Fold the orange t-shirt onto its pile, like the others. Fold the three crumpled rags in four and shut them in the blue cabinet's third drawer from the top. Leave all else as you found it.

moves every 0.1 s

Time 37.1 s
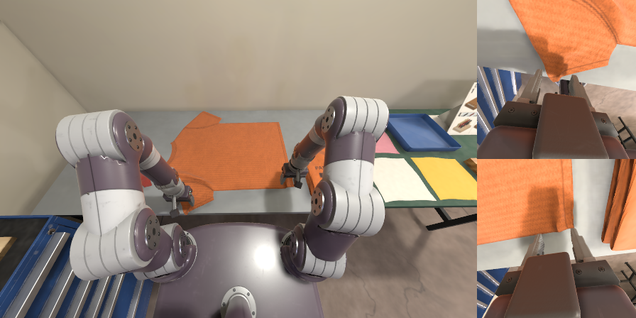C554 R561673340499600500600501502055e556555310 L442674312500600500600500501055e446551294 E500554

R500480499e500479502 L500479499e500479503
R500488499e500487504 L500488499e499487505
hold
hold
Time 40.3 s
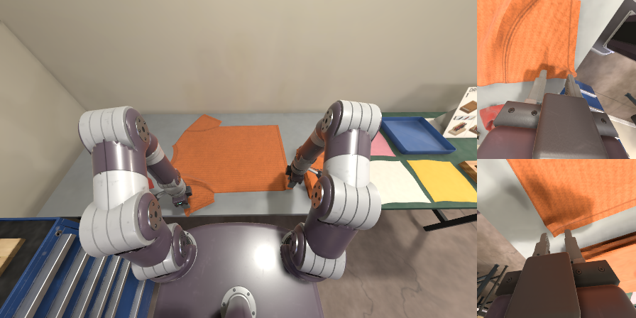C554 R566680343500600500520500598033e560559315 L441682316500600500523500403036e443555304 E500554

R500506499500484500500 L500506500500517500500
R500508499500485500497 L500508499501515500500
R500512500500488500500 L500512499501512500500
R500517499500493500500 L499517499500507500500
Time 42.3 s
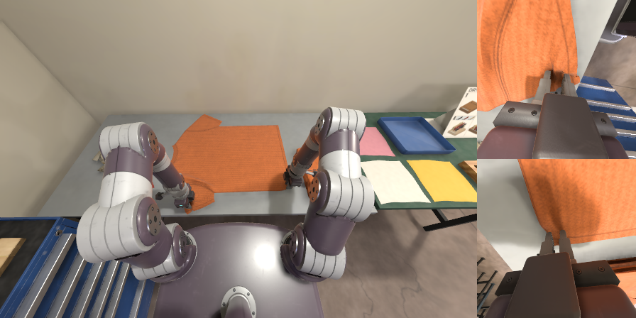C554 R566691345500600501498499600008e561568322 L440692318499600500502500400017e444566306 E500554

R500502502 L500501503501500500490e497500511
R499502502499501500497e500502500 L500502503500500499492e498501505
R500502502 L500501504
R500502502500500500500 L500501503500500500495
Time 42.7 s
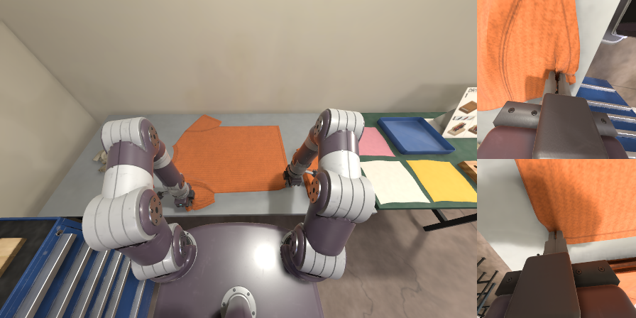C554 R566691345500600500499500600003e561569322 L441692319500600500502500400002e443565310 E500554

R500502503 L499501504
hold
R500502501 L500502502
hold
hold
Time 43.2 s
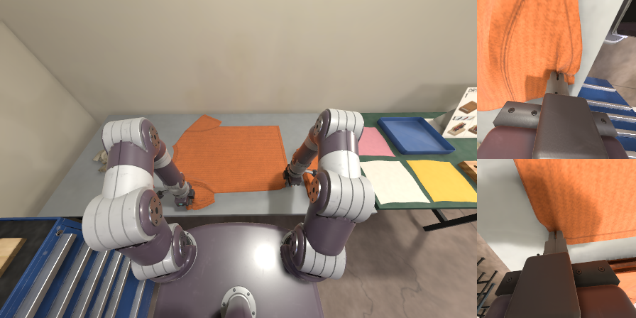C554 R566691346500600500499500600003e560569322 L440692320500600500502500400002e443566310 E500554

hold
R500499502 L500496504
R500496503 L500489507
R500491505 L499481510
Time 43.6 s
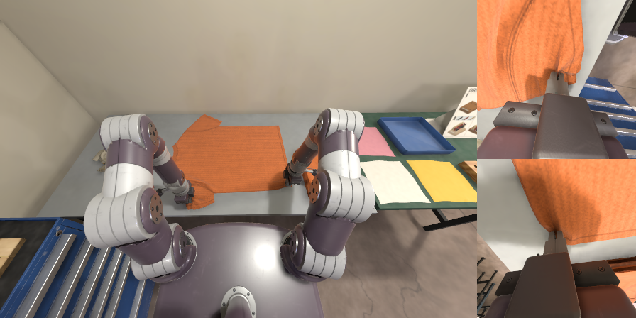C554 R566690346500600500499500600003e560569321 L440689321499600500502500400002e443564310 E500554

R500487505 L499476512
R500486506 L500474515
R500487507 L500473517
R500488509 L500474520
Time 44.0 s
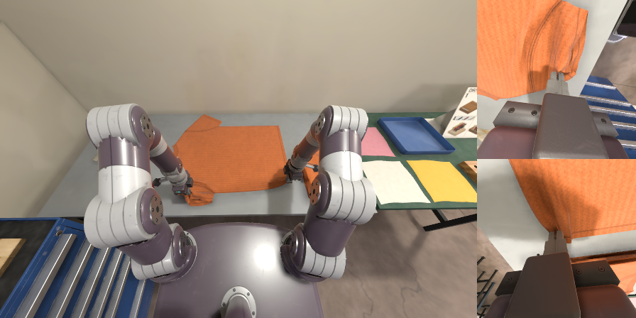C554 R566685349500600500499500600003e560565320 L440680327499600500502500400002e444555307 E500554

R499488510 L499475522
R499489510 L499477524
R500490510 L499478525
R500490511 L499481526
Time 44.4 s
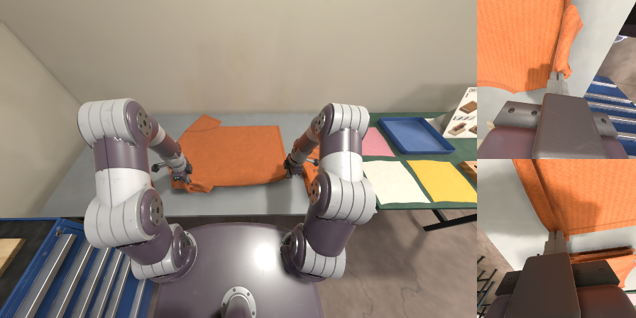C554 R566680354500600500499500600003e559564319 L440669339499600500502500400002e446551305 E500554

R499492512 L499484526
R499493512 L499486529
R500494512 L499488530
R500495513 L499491530
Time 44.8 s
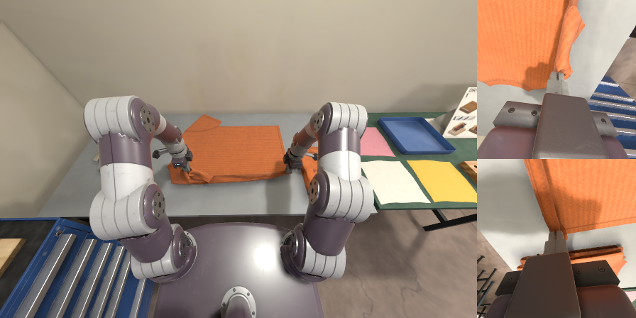C554 R566678360500600500499500600003e558563320 L439664352499600500502500400002e446552307 E500554

R499497513 L498495531
R499500513 L498502530
R500503512 L499509529
R500505511 L499515528
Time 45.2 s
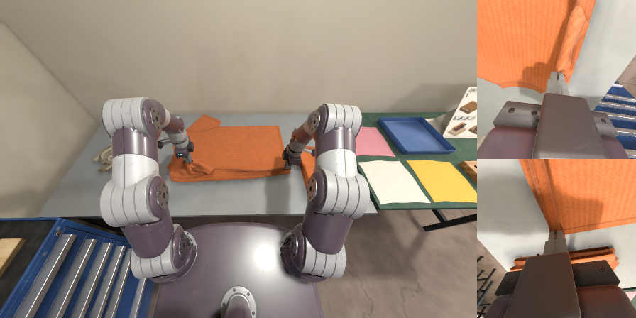C554 R565678365500600500499500600003e558566322 L439666365499600499502499400002e446557315 E500554

R500507511 L499518527
R499507511 L499519526
R499507511 L499520526
R499508510 L499521525
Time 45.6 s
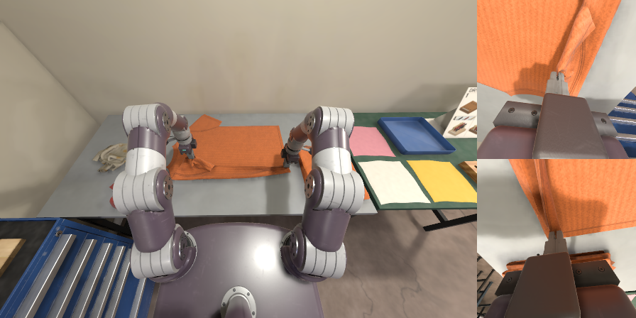C554 R565681370500600500499500600003e558570326 L438674376499600499502499400002e445568324 E500554

R500509509 L499521524
R500509510 L499521524
R500508510 L498520523
R500507510 L498519523
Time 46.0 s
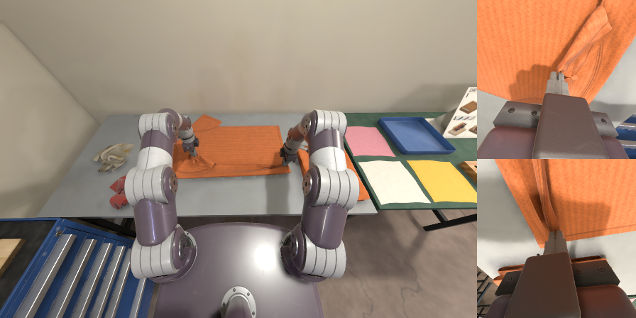C554 R565685375500600500499500600003e558576329 L437683386499600499502499400002e445580332 E500554

R500506509 L499517523
R500505507 L499512519
R500503505 L499508514
R500501503
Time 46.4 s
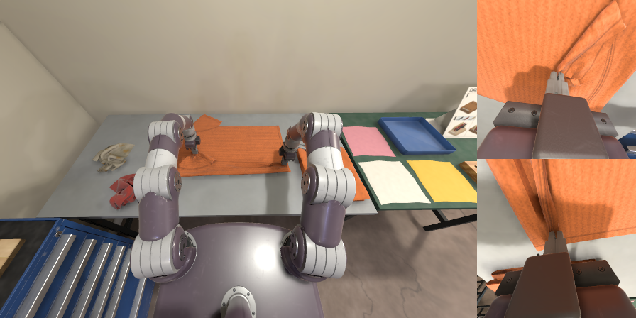C554 R565688378500600500499500600003e558579331 L437689394499600499502499400002e444591336 E500554

L500501501501500499500
hold
Le500496503
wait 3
L500499501502500501500
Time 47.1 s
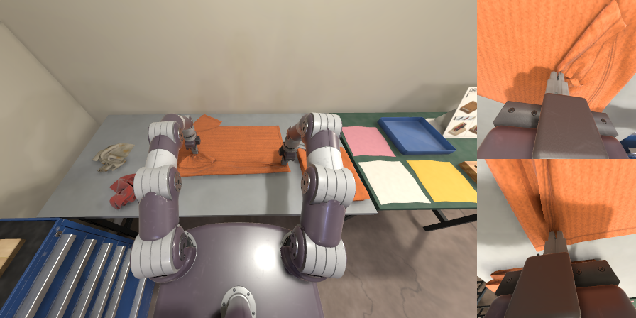C554 R565688378500600500499500600003e558579331 L437689394500600500502500400002e444592336 E500554

L500499504503500501500
R500499501 L500499508505500500500
R500500503500500500527 L500499511506500500528
R500501508 L499499513507500500500
